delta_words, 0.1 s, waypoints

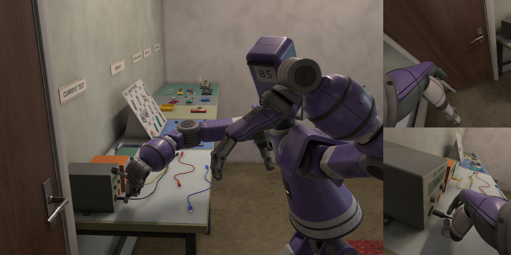R -267 698 1308, -34 94 3, 9 0 100, 5, tips 18 33 106, 18 62 108, 7 43 74, -10 40 66. L 103 313 721, 0 100 0, 98 0 18, 96, tips 15 12 123, 21 -106 124, 4 -106 125, -13 -107 122. Base. Camera 1667, -1 29 96, 100 2 0

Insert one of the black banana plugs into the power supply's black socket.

R right 0 tipaway 0 close 5t500503500i502491500m500500500r500500500 L tipaway 0 B501500500
